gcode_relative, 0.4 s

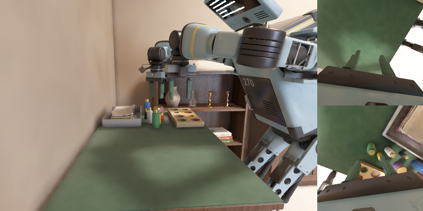R 571 -105 176, -1 0 -100, 67 -75 0, 56. L 498 153 213, 0 -1 -100, -99 -10 0, 55. Base. Camera 643 915 338, -8 -98 -21, -100 8 0

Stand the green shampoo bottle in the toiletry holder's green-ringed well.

T1 G91 G1 X0.2 Y-0.4 Z-6.3 A0.0 B-0.1 C-14.3 S56.1
